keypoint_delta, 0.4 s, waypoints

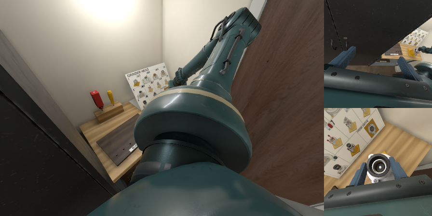R 91 393 694, -7 75 65, 100 0 10, 57. L -308 -11 -180, -34 60 72, 81 -21 55, 110. Base. Head -73 39. Camera 576, 0 63 78, 100 0 0

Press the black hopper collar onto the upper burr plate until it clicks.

R500511500510500502490501499 L500500500 B500500500
